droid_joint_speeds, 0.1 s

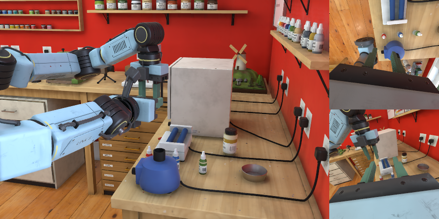R joints 88 0 -98 83 126 2 143, 440 281 1146, 15 98 -10, 99 -15 0, 48. L joints 63 72 -42 102 86 -114 -83, 393 448 1094, -1 0 -100, 95 -31 -1, 39. Torso joints 322. Camera 658 -485 1376, -21 93 -30, 97 22 0

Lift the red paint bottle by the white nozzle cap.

[0.04, -0.02, 0.02, -0.02, 0.40, -0.02, -0.37, 0.57, 0.09, -0.02, -0.05, -0.03, 0.02, -0.04, 0.00, 0.65, -0.047]
